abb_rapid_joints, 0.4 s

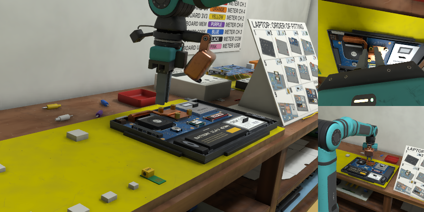R joints 12 0 110 0 71 163, 625 -114 872, 0 0 -100, 10 -100 0, 19. Camera 317 675 1086, 36 -90 -27, -91 -39 10
MoveAbsJ [11.5,-0.5,109.6,0.2,70.8,162.8], vmax, fine, tool0;
g_MoveTo 19.2;

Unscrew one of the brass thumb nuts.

MoveAbsJ [11.5,-0.1,110.9,0.3,68.9,162.6], vmax, fine, tool0;
